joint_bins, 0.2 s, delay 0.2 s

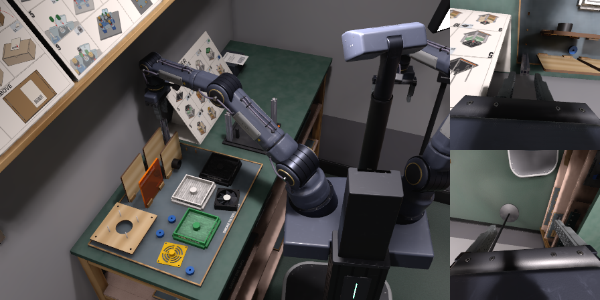R joints -23 10 10 99 -19 83 37, 362 -105 274, 0 0 -100, 0 100 0, 110. L joints 52 38 -18 35 3 90 11, 325 730 182, 0 -1 -100, -97 26 0, 36. Torso joints 524. Base. Camera -1021 200 1345, 70 15 -70, 15 -99 -7

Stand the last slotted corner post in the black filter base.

128 128 128 128 128 128 128 255 128 129 128 132 128 123 128 82 128 128 128 128
